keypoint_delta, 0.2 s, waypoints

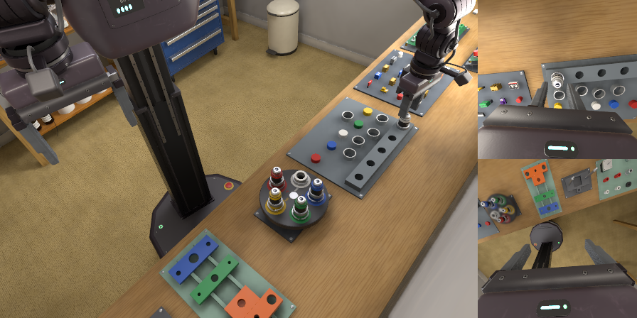R -249 323 337, 0 100 0, -83 0 -55, 110. L 397 642 681, 0 100 0, -81 0 -59, 38. Base. Camera 1581, -8 76 64, 99 10 0

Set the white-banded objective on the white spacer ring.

R500500500 L500516499 B500500500
